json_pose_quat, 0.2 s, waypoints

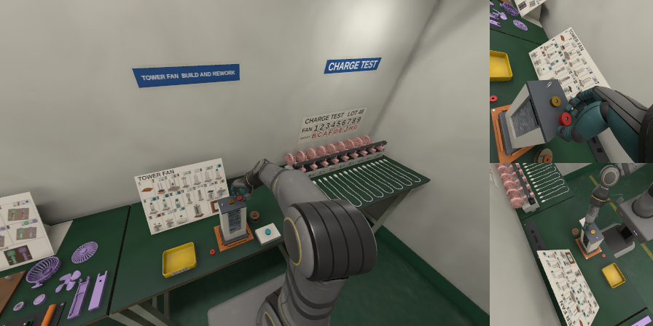R 452 -17 257, -1 0 -100, 89 46 -1, 28, tips 13 19 104, 20 60 105, 5 59 106. Base. Camera 20 127 777, 75 -29 -60, -36 -93 0
{"arm": {"position": [0.452, -0.017, 0.257], "rotation": [0.004, -0.519, -0.855, 0.005], "gripper": 0.028, "thumb": [0.013, 0.019, 0.104], "index": [0.020, 0.060, 0.105], "middle": [0.005, 0.059, 0.106]}, "base": [0.000, 0.000, 0.000]}

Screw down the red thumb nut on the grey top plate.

{"arm": {"position": [0.453, -0.016, 0.258], "rotation": [-0.001, -0.255, -0.967, 0.001], "thumb": [0.013, 0.020, 0.104]}}
